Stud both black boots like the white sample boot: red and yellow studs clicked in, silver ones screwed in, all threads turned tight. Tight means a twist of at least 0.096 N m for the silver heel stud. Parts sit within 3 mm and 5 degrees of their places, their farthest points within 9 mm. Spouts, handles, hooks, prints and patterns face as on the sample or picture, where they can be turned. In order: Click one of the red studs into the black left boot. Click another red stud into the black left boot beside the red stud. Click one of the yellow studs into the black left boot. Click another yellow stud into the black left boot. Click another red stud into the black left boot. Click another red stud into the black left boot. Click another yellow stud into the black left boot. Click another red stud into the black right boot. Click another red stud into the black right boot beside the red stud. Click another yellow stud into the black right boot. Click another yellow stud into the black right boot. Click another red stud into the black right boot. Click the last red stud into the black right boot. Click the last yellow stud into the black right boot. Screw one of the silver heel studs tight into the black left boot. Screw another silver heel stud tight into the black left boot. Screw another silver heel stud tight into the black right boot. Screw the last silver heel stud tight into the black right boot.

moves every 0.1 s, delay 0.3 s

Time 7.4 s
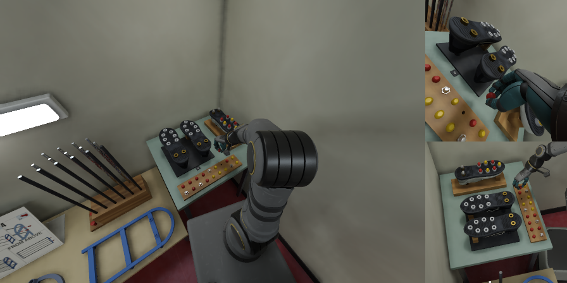C548 R507638365500600500431500572010t513527604i520551605m505550606e527547283

R455489550500493500500t500511497i499495498m500494497
R454495550501492501500t500512497
R457501548501493501500
R466510538501494501500t500512496
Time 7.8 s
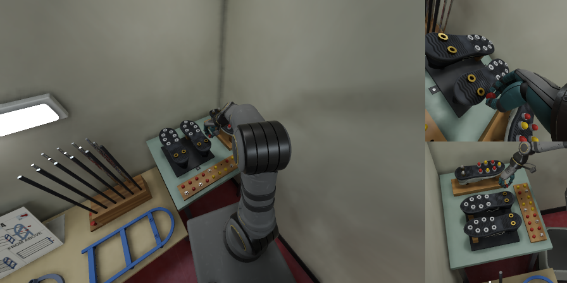C548 R493629381501600499425501566010t513527604i520551605m505550606e519551295

R478518526
R489516513
R496509505
hold
